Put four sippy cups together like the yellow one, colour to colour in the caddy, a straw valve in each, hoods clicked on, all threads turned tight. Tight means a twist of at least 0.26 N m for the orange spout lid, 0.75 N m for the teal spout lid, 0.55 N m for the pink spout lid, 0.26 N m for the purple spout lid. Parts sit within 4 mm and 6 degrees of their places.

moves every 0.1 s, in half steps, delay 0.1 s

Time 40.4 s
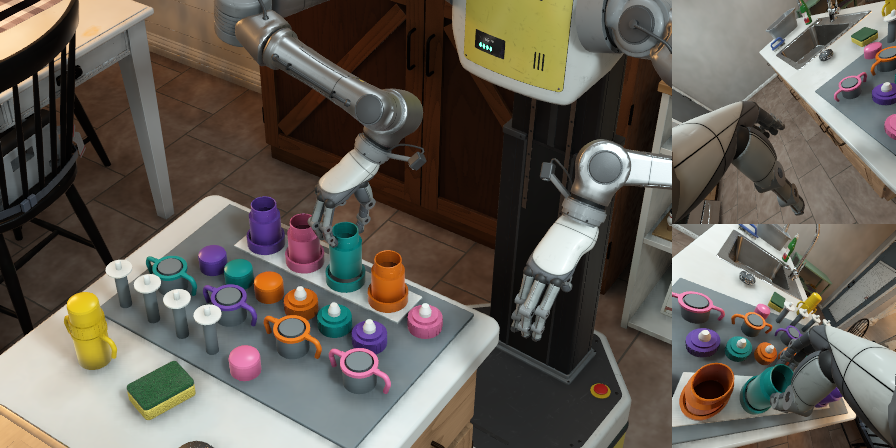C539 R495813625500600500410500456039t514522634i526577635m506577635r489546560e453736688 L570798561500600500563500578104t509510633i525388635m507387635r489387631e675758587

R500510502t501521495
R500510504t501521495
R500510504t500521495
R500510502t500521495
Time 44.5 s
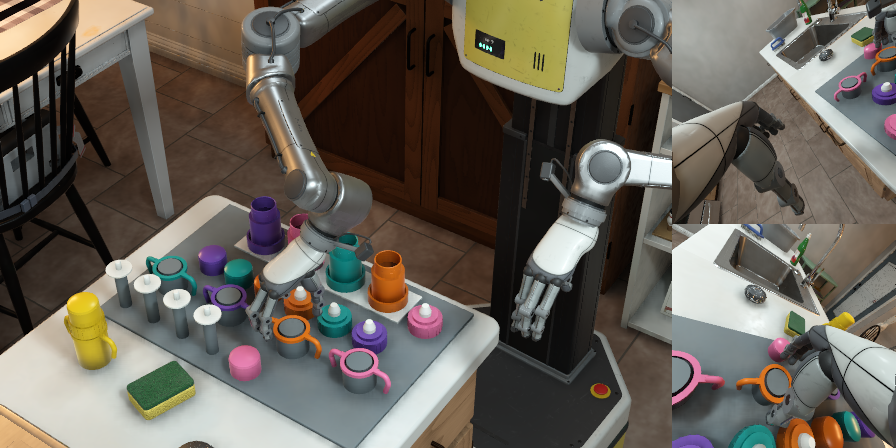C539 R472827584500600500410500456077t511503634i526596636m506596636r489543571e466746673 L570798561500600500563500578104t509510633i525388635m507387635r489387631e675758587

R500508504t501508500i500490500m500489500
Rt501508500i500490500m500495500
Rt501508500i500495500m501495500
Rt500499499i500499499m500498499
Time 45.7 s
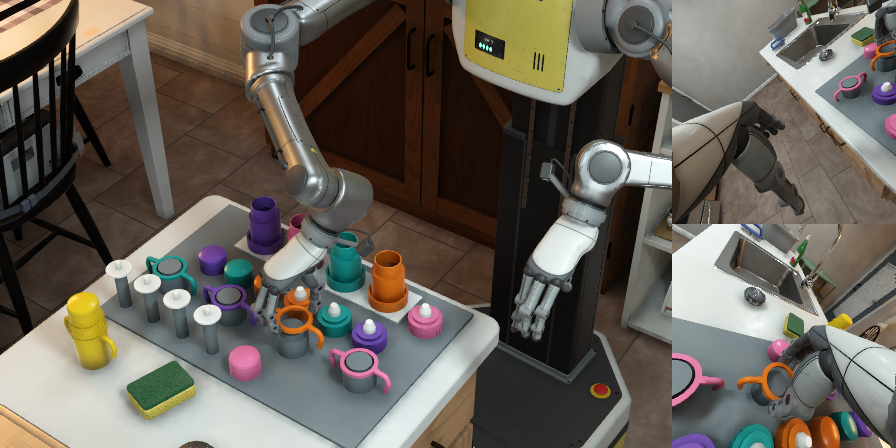C539 R472822584500600500410500456054t512512634i526582636m507582635r489543566e465743674 L570798561500600500563500578104t509510633i525388635m507387635r489387631e676758587

R546414537500446500500t501518498r500501497
R569424550500424498500t501518498
R582444559500410498500t501518498r500501498
R586466561502404500500t501518498
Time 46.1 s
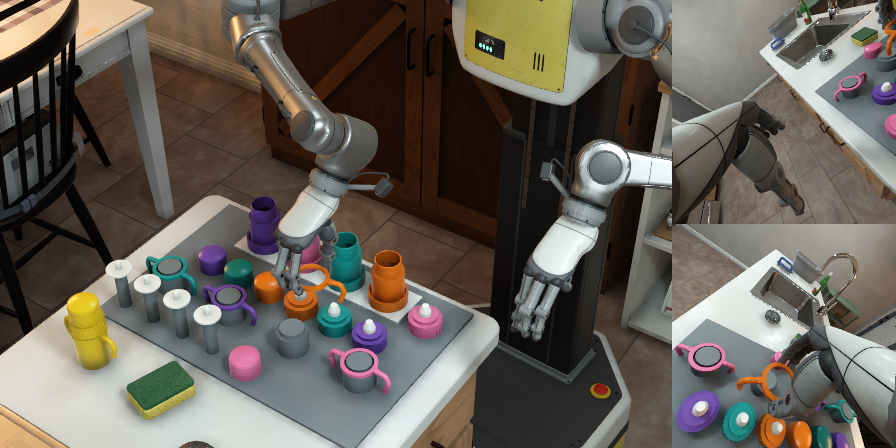C539 R482804591500600499433499426054t512512634i526582636m507582635r489544562e456731684 L570798561500600500563500578104t509510633i525388635m507387635r489387631e675758587

R586482561502404500500t501518498r500501499
R586494559502406498500t501519498r500502499
R580500555500412496500t501519498
R569504548500424496500t501519498
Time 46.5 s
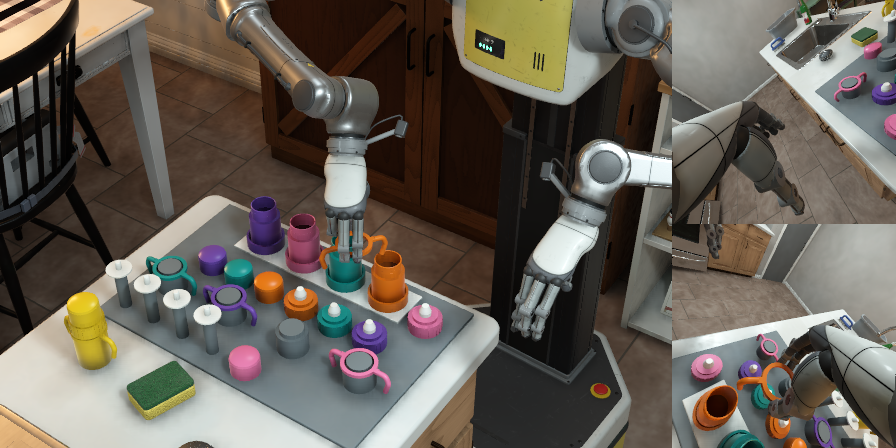C539 R498799602499600500488500401054t512512634i526582636m507582635r489545561e449728695 L570798561499600500563500578104t509510633i525388635m507387635r489387631e676758587

R552518537500442498500t501518498
R534540524500462498500t501518498
R519554515500478498500t501519498
R506558508t501519498
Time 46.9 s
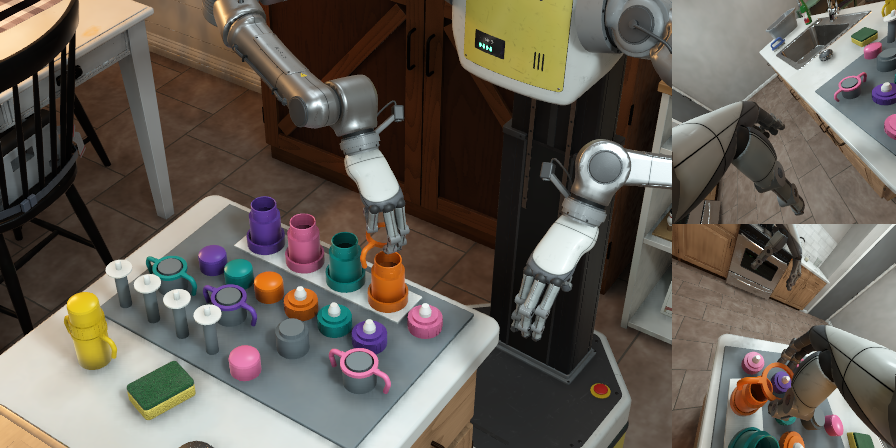C539 R512803611499600499540500408054t512512634i526582636m507582635r489547560e447734698 L570798561500600500563500578104t509510633i525388635m507387635r489387631e676758587

R502546504500498498500t501519498
R500526504t501518498
R500510504500500500500t501518498
Rt501519498
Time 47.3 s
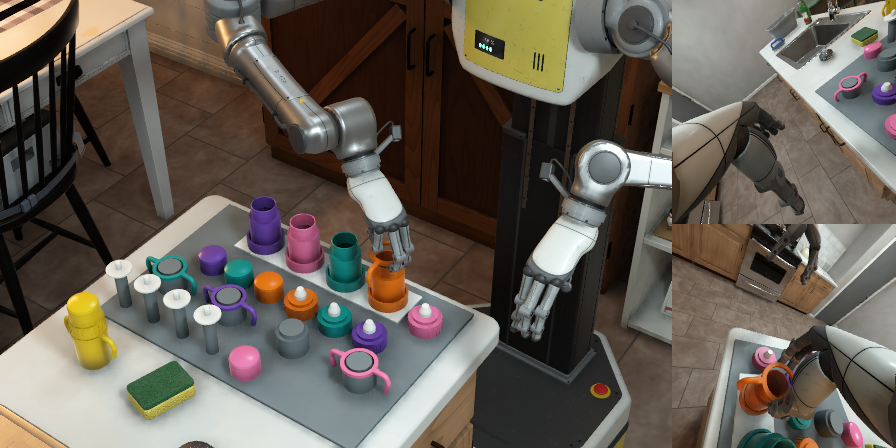C539 R513813611500600500543500410054t512512634i526582636m507582635r489547560e448741698 L570798561500600500563500578104t509510633i525388635m507387635r489387631e675758587

R500498504t501519498
Rt501519498
Rt501518498
R500500502t501518498
R500504502t501519498
R500506502t502519498
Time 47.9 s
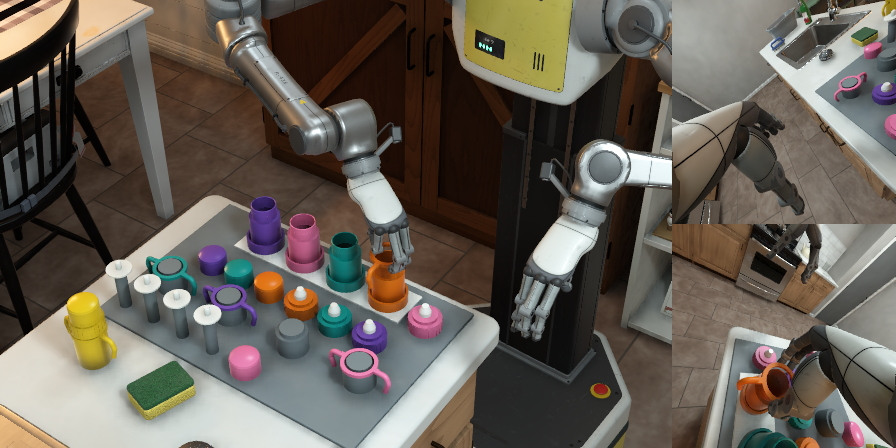C539 R513814611500600500543500410054t512512634i526582636m507582635r489547560e448741697 L570798561500600500563500578104t509510633i525388635m507387635r489387631e675758587

R500508502t502519498
R500510502t502518498
R500510504t502518498
R500510504t502519498
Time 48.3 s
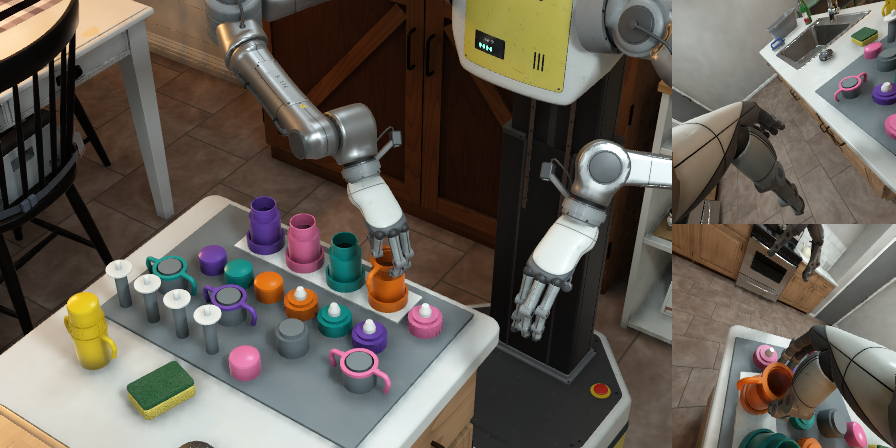C539 R513816611500600500543500410054t512512634i526582636m507582635r489547560e448742697 L570798561500600500563500578104t509510633i525388635m507387635r489387631e675758587

R500510504t502519498
R500510504t502519498
R500508504t502518498
R500508504t502518498
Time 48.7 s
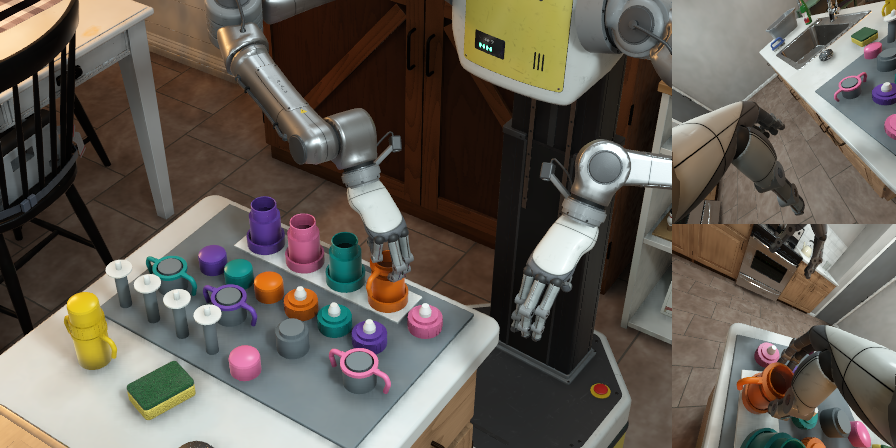C539 R513818611500600500543500410054t512512634i526582636m507582635r489547560e448744697 L570798561500600500563500578104t509510633i525388635m507387635r489387631e675758587

R500510502t502519498
R500510502t502519498
Rt502519498
R500500504t502519498
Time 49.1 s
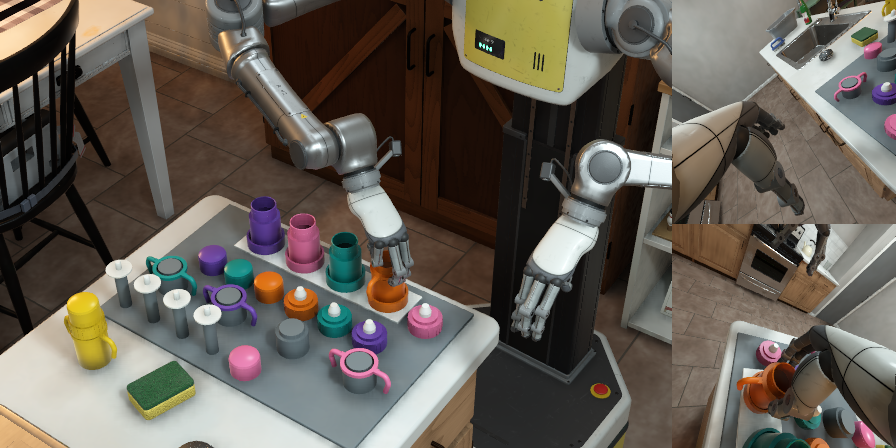C539 R513821611500600500543500410054t512512634i526582636m507582635r489547560e449745697 L570798561500600500563500578104t509510633i525388635m507387635r489387631e675758587

Rt502518498
Rt502518498
Rt502516498i499492498m500492498
Rt501507500i500497500m500497500
Rt500500501i500501500m500501500
R500496502t500499500
Ri500501500m500501500
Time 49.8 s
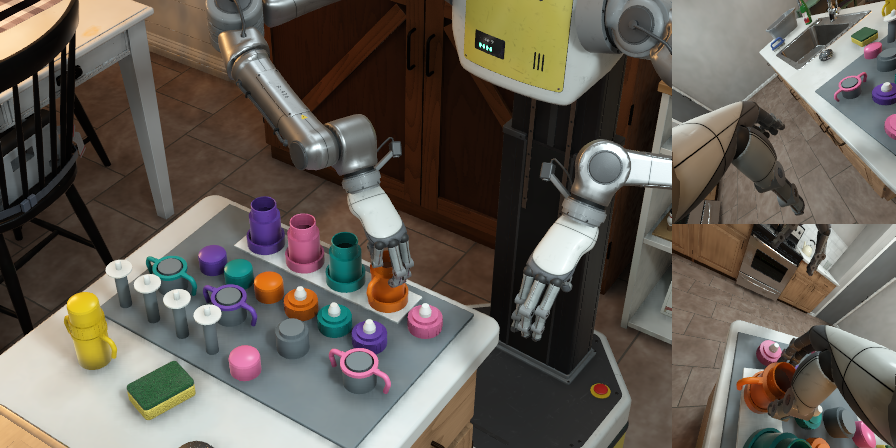C539 R513821611500600500543500410057t512510635i526583636m507583636r489547560e449745697 L570798561500600500563500578104t509510633i525388635m507387635r489387631e675758587

R500488504t500500499i500501500m500501500
R500478504t500498500i500502500m500502500
R500462504t499495500i500507500m500507500r500499502
R500448502t499493500i500512500m500511500r500497506
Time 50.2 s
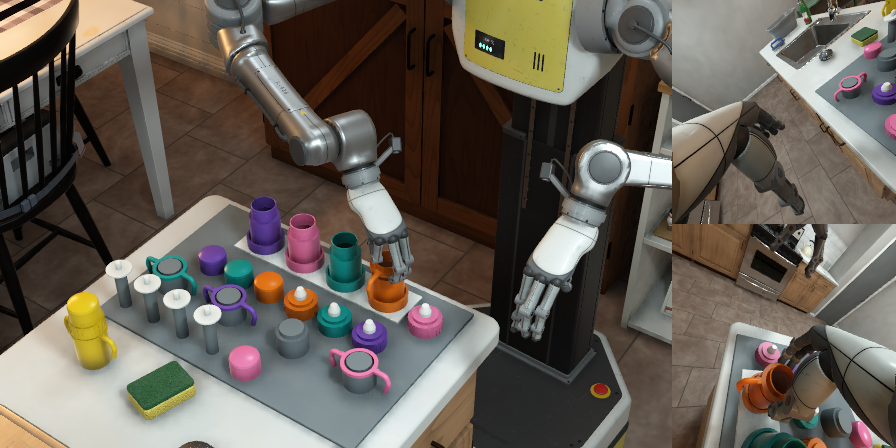C539 R513818611500600500543500410060t512509634i526585636m507585636r489547560e448744697 L570798561500600500563500578104t509510633i525388635m507387635r489387631e675758587

R498456492500504500500t499492500i500513500m500513500r500497507
R493472478500508500500t499491500i500512500m500512500r500498507
R485488449502518500500t498490500i500510500m500511500r500499505
R475496417500528500500i500508500m500508500r500500504
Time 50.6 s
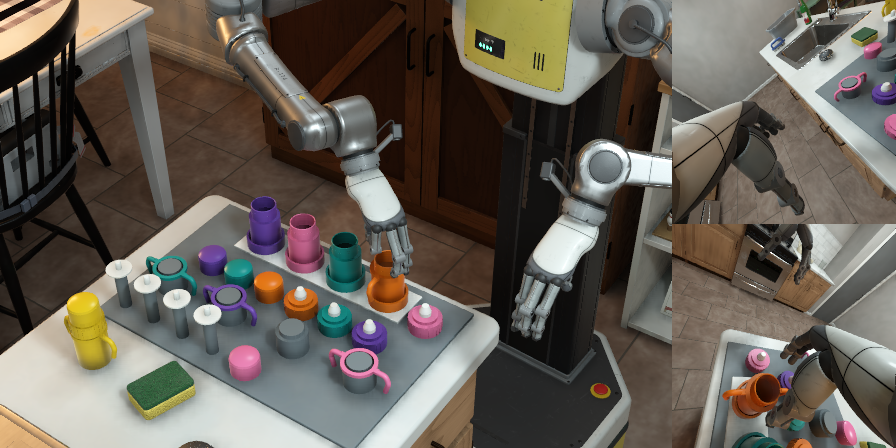C539 R512810607500600500539500408086t510498634i526601636m507600636r489544568e448739696 L570798561500600500563500578104t509510633i525388635m507387635r489387631e676758587

R469498396500534500500
R467500388498536500500t500501500
R467514388498536502500t500502500
R467532394498536502500t500502500
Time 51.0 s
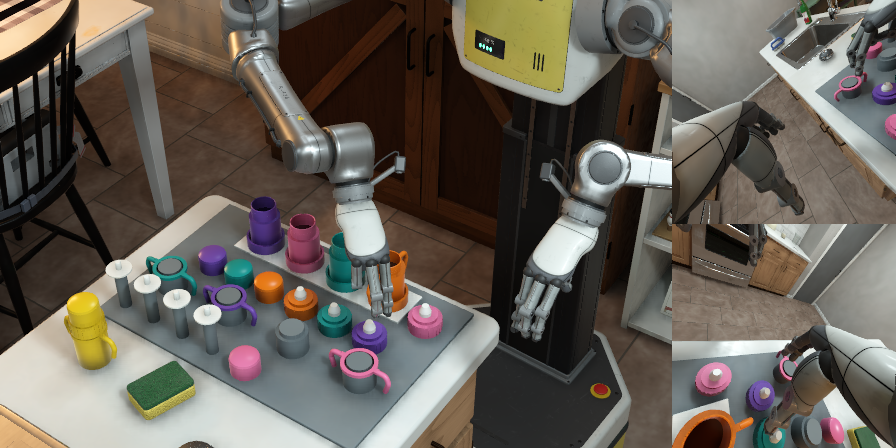C539 R505811584501600501515501401097t509494634i526607636m507606636r489544571e456740684 L570798561500600500563500578104t509510633i525388635m507387635r489387631e675758587

R472548412496530502500
R478554433496524502500
R485540459496516502500
R493522480496508502500
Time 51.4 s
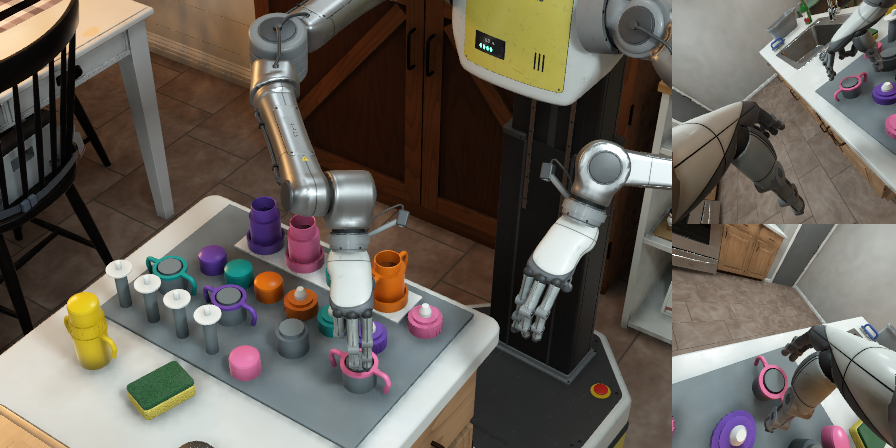C539 R500821566501600501495501400095t510495634i526607636m507606636r489544571e469747670 L570798561500600500563500578104t509510633i525388635m507387635r489387631e675758587

R496510494
hold
R500498504
hold
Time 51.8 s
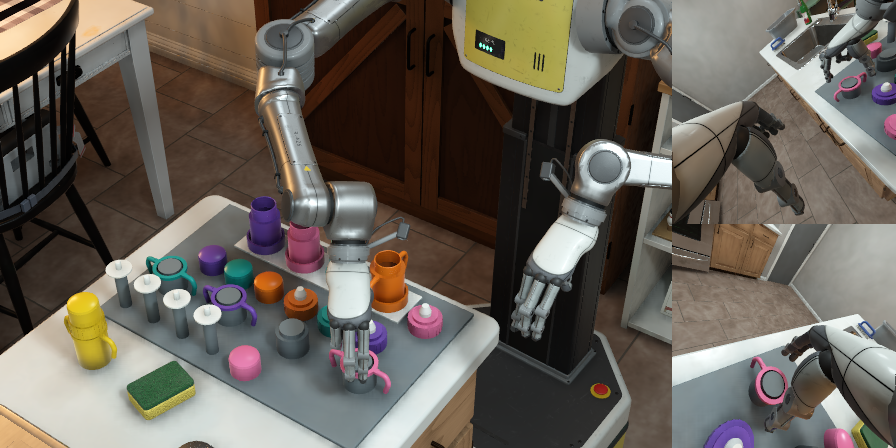C539 R499823564500600500493500400095t510495634i526607636m507606636r489544571e471749668 L570798561500600500563500578104t509510633i525388635m507387635r489387631e675758587

hold
hold
R500506504t500501500i499499500m500498500
R500514504t501505500i499496500m500495500
R500522504500500498500t501508500i500492500m500492500
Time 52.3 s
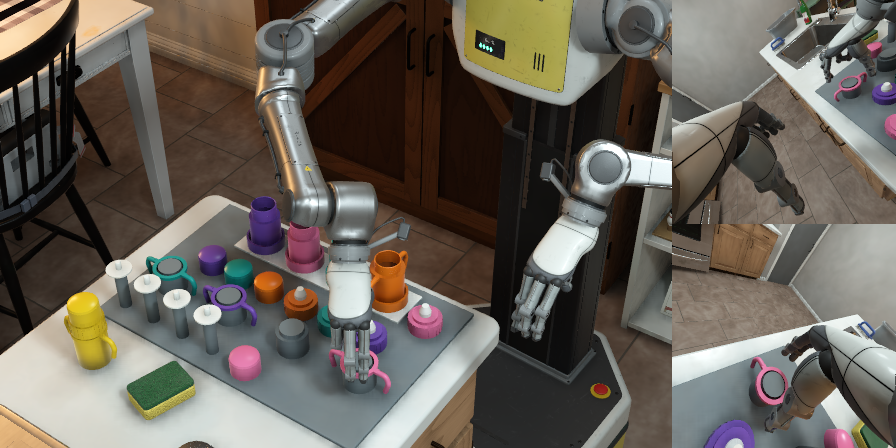C539 R499823564500600500493500400095t510496634i526607636m507606636r489544571e472749668 L570798561500600500563500578104t509510633i525388635m507387635r489387631e675758587

R500524502t502510500i500491500m500490500
R500520502t502509500i500491500m500489500
R500512504t502509500i500491500m500489500
Rt502510500i500491500m500489500
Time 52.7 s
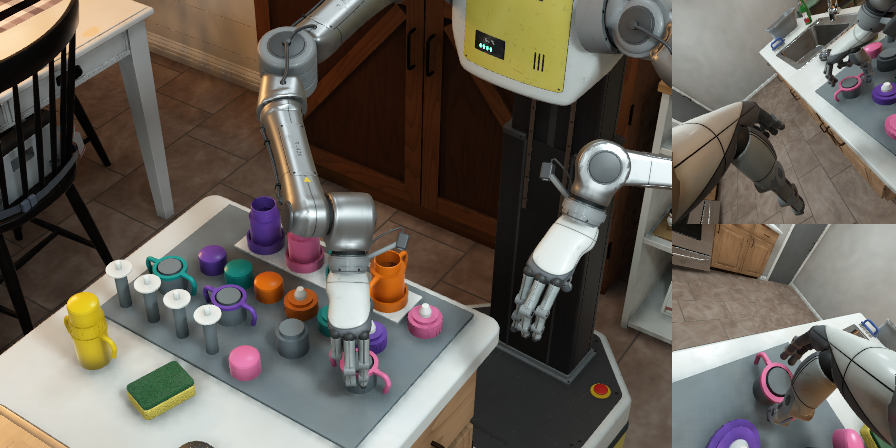C539 R499828564501600500493500400076t511505634i525598636m507596636r489544571e473752668 L570798561500600500563500578104t509510633i525388635m507387635r489387631e675758587

Rt502509500i500491500m500489500
R500498504t502509500i500491499m500494499
Rt500501500i500501499m500498499
Rt500509499i500500499m500496498r500500498
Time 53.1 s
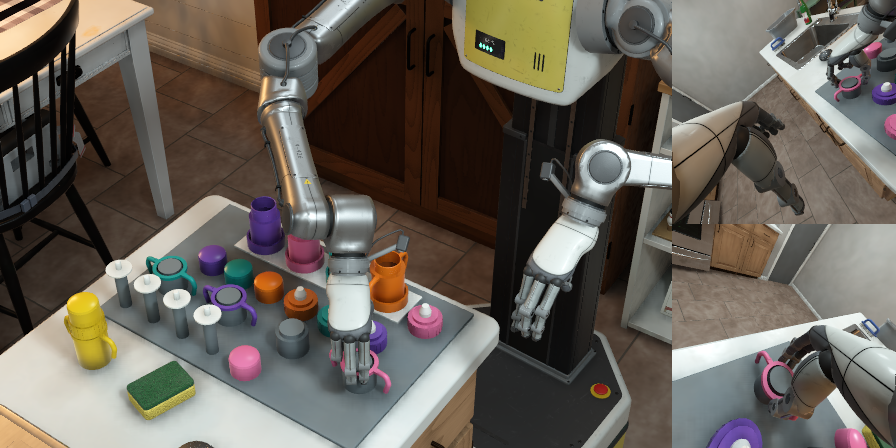C539 R499829564501600500493500400056t512514634i525586636m507585636r489544571e473753668 L570798561500600500563500578104t509510633i525388635m507387635r489387631e675758587

Rt501516498i499497500m500493498r500500497
R502488504t501516498i499494500m500491498r500500497
R500474504t501517497i499491499m500488497r500500497
R500448504t501517498i500491499m500487498r500500497
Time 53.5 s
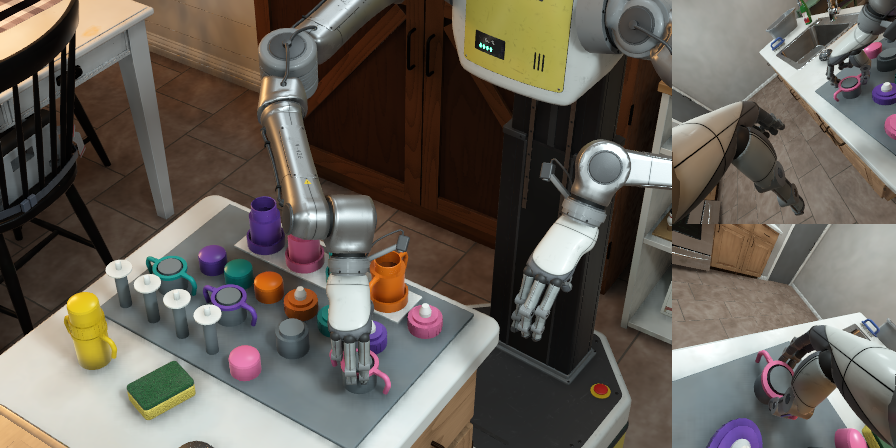C539 R499829564501600500493500400055t513516634i525587635m507585635r489544569e473753668 L570798561500600500563500578104t509510633i525388635m507387635r489387631e675758587

R499424508500502500500t501517498r500500497
R495408522500512500500t501518497m499489498r500500497
R489406543500524500500t501519497r500501497
R477418578502544500500t501519497r500501497
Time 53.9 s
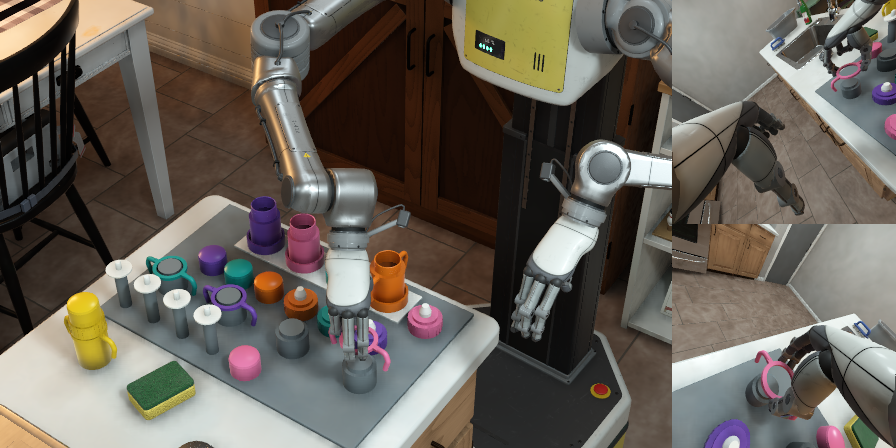C539 R499815566500600499489500401054t513515634i526585635m507584636r489544565e469743670 L570798561500600500563500578104t509510633i525388635m507387635r489387631e675758587

R467434606502562500500t501518497r500501497
R462456623502572500500t501518497r500501498
R462478627502574500500t501518497
R460492627504576500500t501518497r500502499
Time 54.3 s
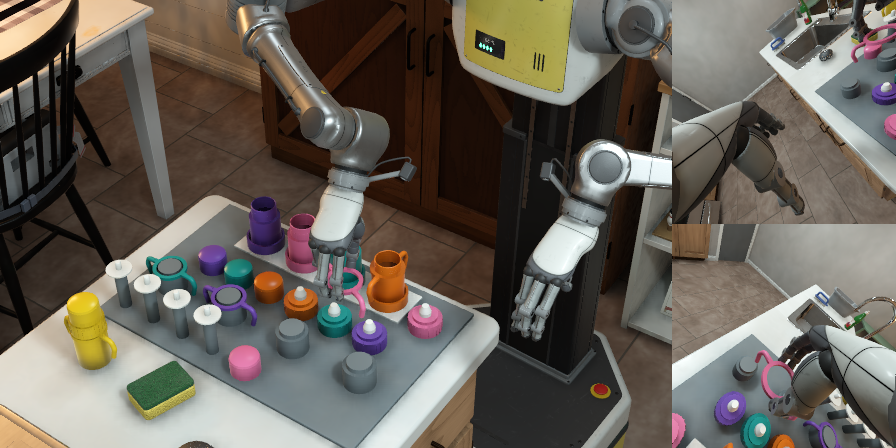C539 R493801586501600499450499413054t513515634i526585635m506584636r489545561e460725680 L570798561499600500563500578104t509510633i525388635m507387635r489387631e675758587

R460498627504576500500t501518497
R462500629504576500500t501518497
R462500627504574502500t501518498
R464502623504572502500t500518498m500489497
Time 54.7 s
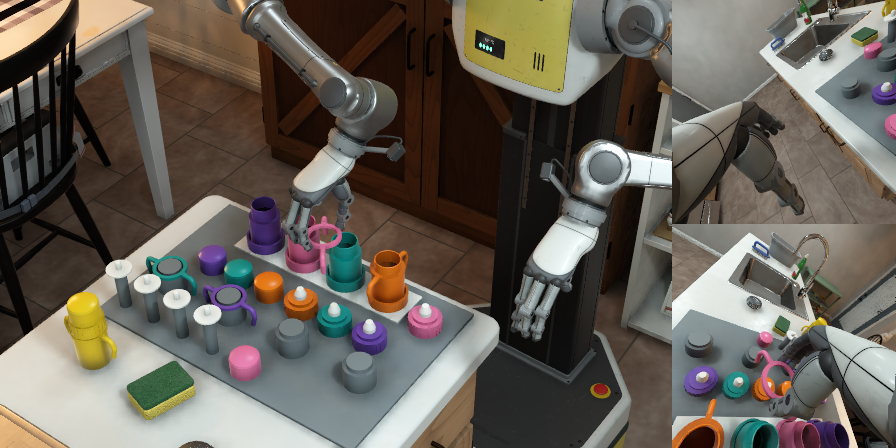C539 R485799612501600498412500453054t513515634i526585635m506584636r489547560e454720689 L570798561500600500563500578104t509510633i525388635m507387635r489387631e675758587

R467506612504566500500t500518498
R473524588504550500500t500519497i499493499
R482544561504534500500t500519497
R490556535504520500500t500519497
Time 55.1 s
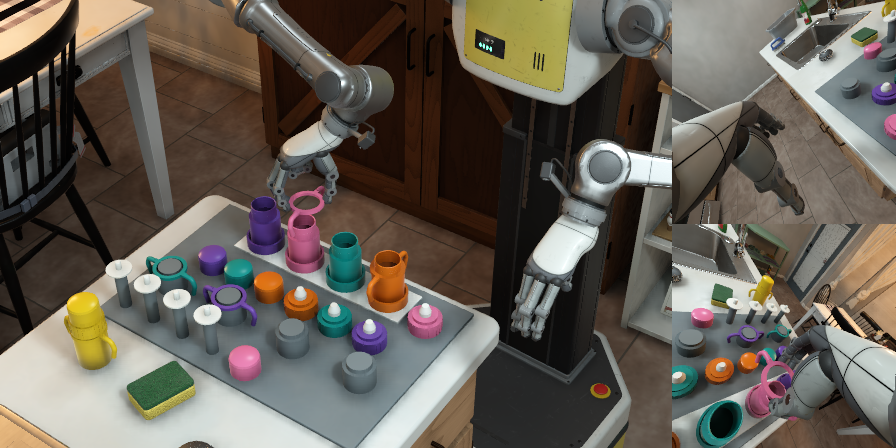C539 R478801635500600498400500497054t513515634i526585635m507584635r489547560e449722697 L570798561499600500563500578104t509510633i525388635m507387635r489387631e675758587

R495556514504510500500t500519498m500490498
R498540506t500519498
R500520504t500519498
R502508504t500519497
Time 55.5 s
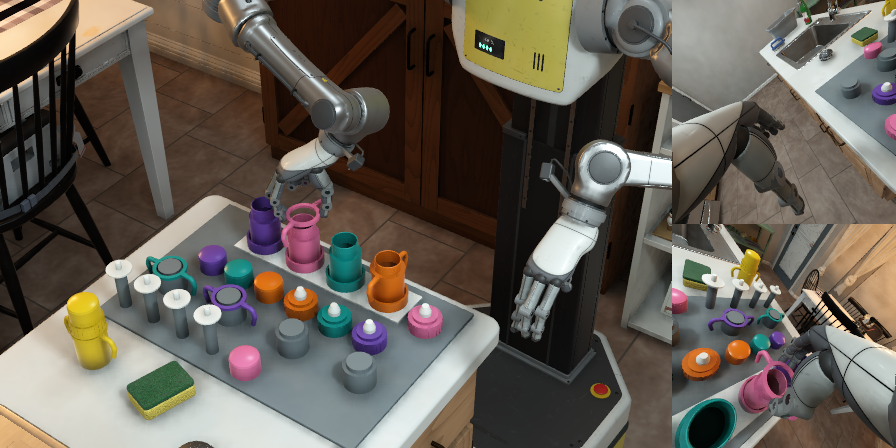C539 R476812639501600500400500507054t513515634i526585635m507584636r489547560e449729696 L570798561500600500563500578104t509510633i525388635m507387635r489387631e676758587

Rt500519497
Rt500519497
Rt500518497
Rt500518497
R498500504498498500500t500518497
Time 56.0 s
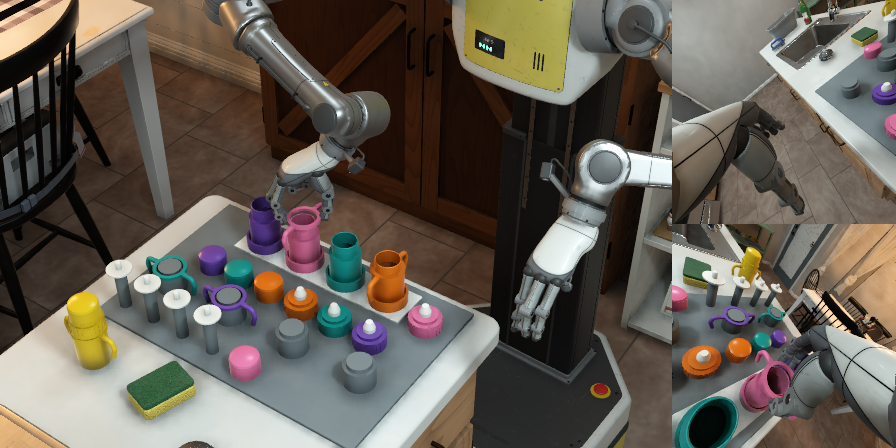C539 R476814639500600500400500507054t513515634i526585635m507584636r489547560e449730696 L570798561500600500563500578104t509510633i525388635m507387635r489387631e676758587

R498504504498496500500t500518497
R498508504500496500500t500518497
R498510504t500518497
R500510504t500518497
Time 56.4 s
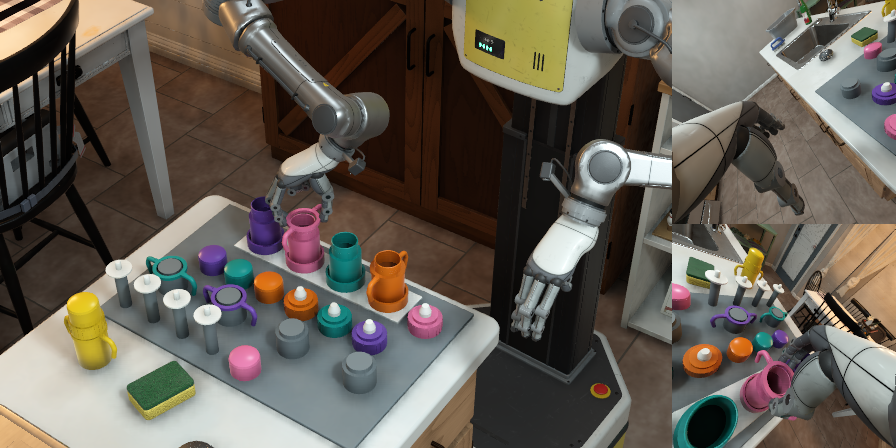C539 R476815639500600500400500505054t513515634i526585635m507584636r489547560e448731696 L570798561500600500563500578104t509510633i525388635m507387635r489387631e676758587

R500510504t500518497
R500510504t500518497
R500510504t500518497
R500510502t500518497
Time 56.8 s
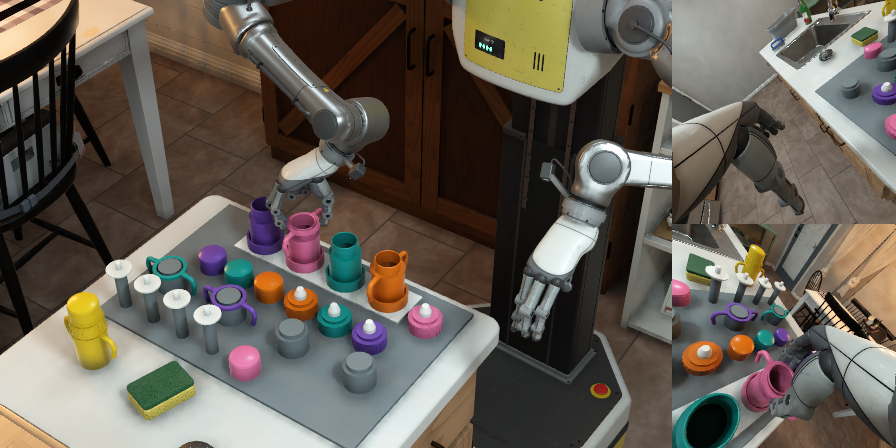C539 R476818639500600500400500505054t513515634i526585635m507584636r489547560e449732696 L570798561500600500563500578104t509510633i525388635m507387635r489387631e676758587

R500510502t500518498
R500510502t499518498
R500508502t499518498
R500506504t499519497
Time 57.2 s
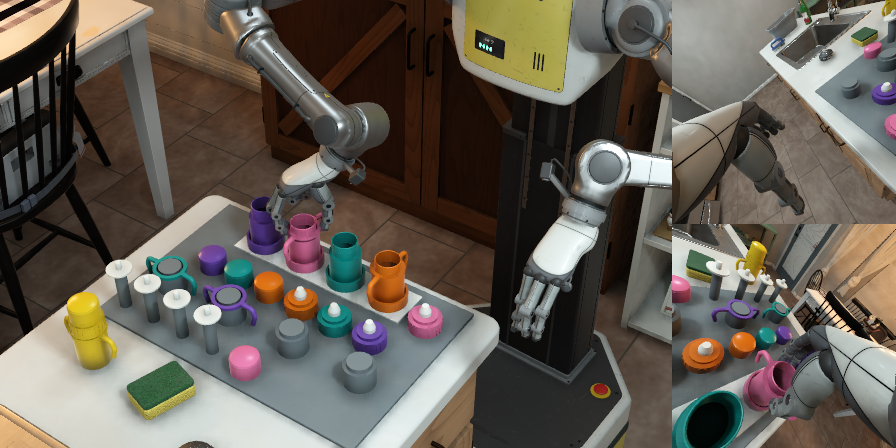C539 R476820639500600500400500505054t513515634i526585635m507584636r489547560e449734695 L570798561500600500563500578104t509510633i525388635m507387635r489387631e676758587

Rt499519497
Rt499519497
Rt499518497
R498500502t499518497
Rt499510499i499496500m500494499
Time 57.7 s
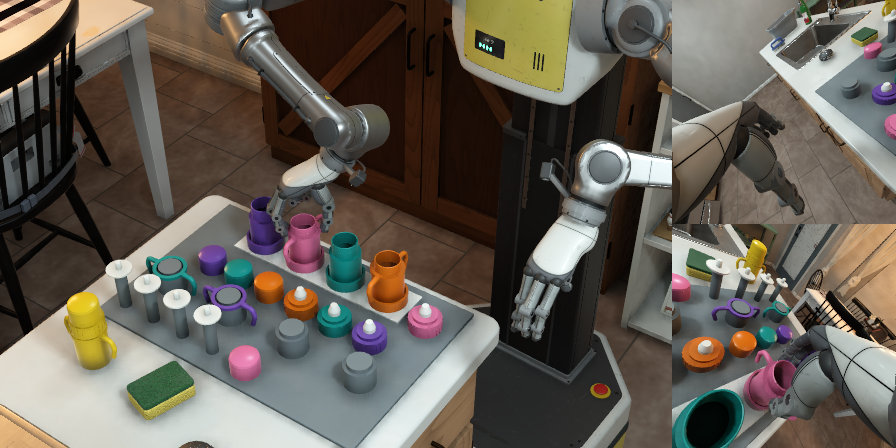C539 R476821639500600500400500505054t513515634i526585635m507584636r489547560e449735695 L570798561500600500563500578104t509510633i525388635m507387635r489387631e676758587

R500498502t500501500i500499500m500499500
R500496504t500499500i500501500m500501500
hold
R500492502i500501500m500501500
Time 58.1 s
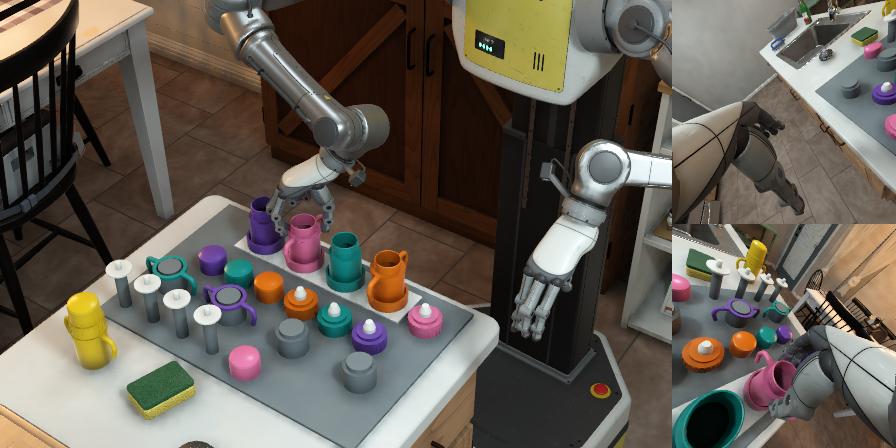C539 R476821639500600500400500505057t512513634i526586635m507585636r489547560e449734695 L570798561500600500563500578104t509510633i525388635m507387635r489387631e676758587

R500480502t500499500i500501500m500501500
R498464502t499496500i500504500m500505500
R498448502t499492500i500508500m500509500r500498505
R489446491500498500500t499491500i500510500m500511499r500497507
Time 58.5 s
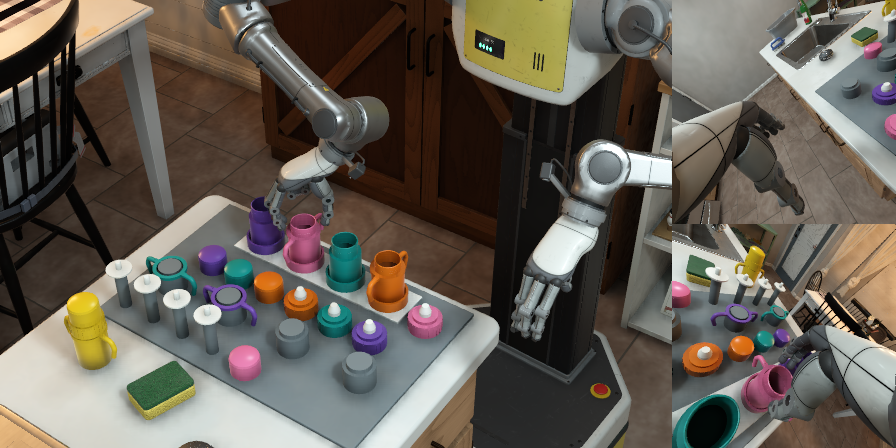C539 R476817639500600500400500505060t512512634i526588635m507587636r489547560e449732696 L570798561500600500563500578104t509510633i525388635m507387635r489387631e676758587

R468460468500496500500t499491500i500511500m500511499r500497507
R444478443500492500500t499491500i500511500m500510500r500499506
R423492421500490500500t499492500i500509500m500509500
R412510411498488500500r500500503
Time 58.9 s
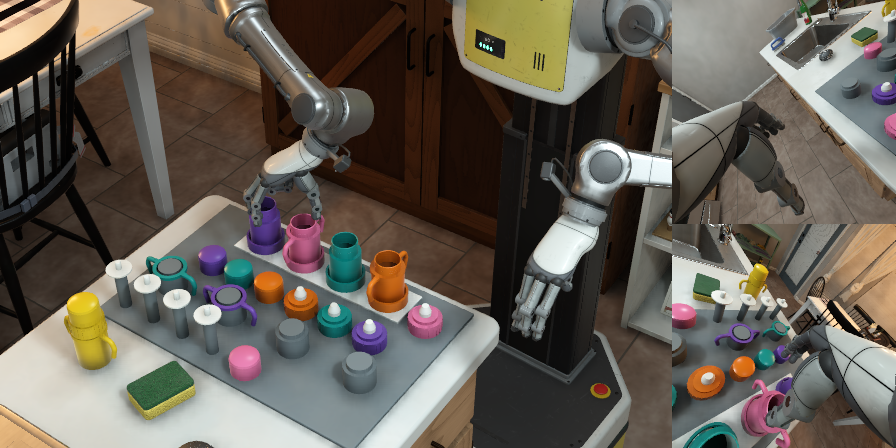C539 R467808630500600501400500501089t510499634i526603636m507603636r489544569e448726697 L570798561500600500563500578104t509510633i525388635m507387635r489387631e675758587

R412532409498488500500
R421550417498488502500
R434560432496490502500
R453554453496492502500
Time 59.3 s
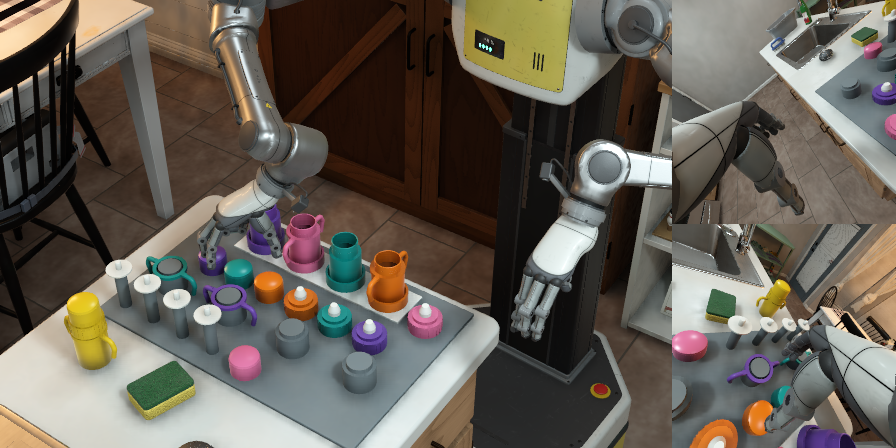C539 R449816611501600502400501492096t510495634i526607635m507607635r489544571e451731691 L570798561500600500563500578104t509510633i525388635m507387635r489387631e676758587

R472534476
R488516493
R496506500
hold
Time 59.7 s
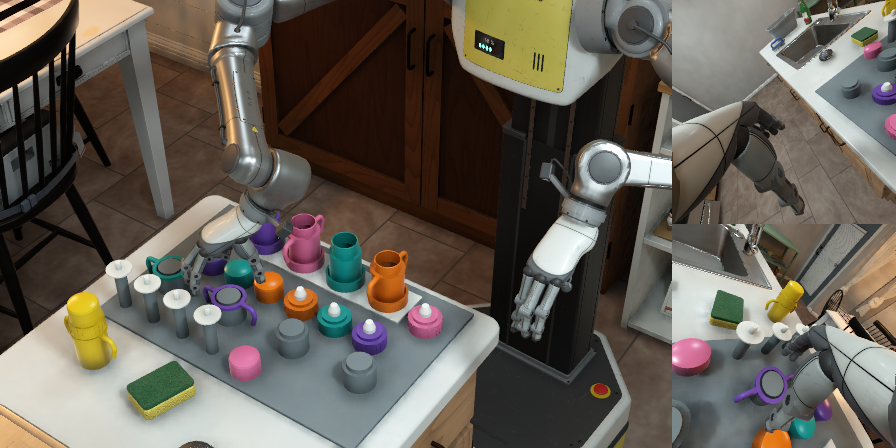C539 R444823605500600501401500490096t510495634i526607635m507607635r489544571e454737687 L570798561500600500563500578104t509510633i525388635m507387635r489387631e676758587

hold
hold
R502506502t500503500i500497500m500497500
R502514502t501506500i500493500m500493500
R500522502t501509500i500491500m500490500
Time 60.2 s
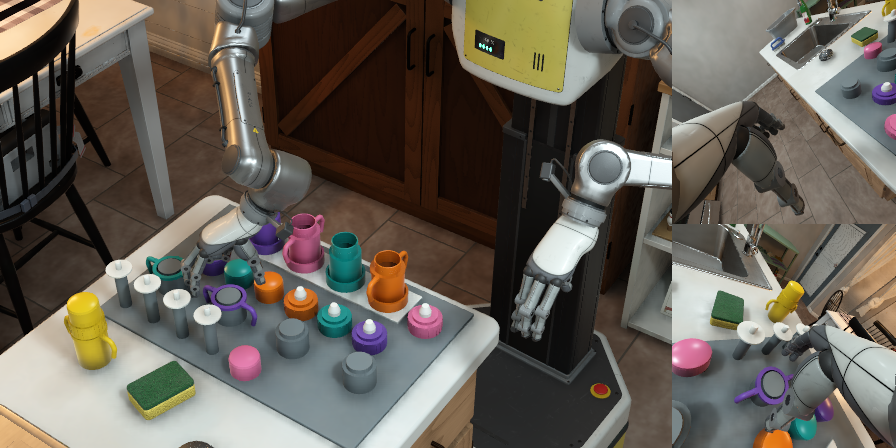C539 R444823605500600500401500490094t510496634i526606635m507606635r489544571e454738687 L570798561500600500563500578104t509510633i525388635m507387635r489387631e676758587

R500526504t502510500i500490500m500489500
R500522504t502510500i500490500m500489500
R500512504t502511500i500489500m500489500
R500504504t502511500i500489500m500489500
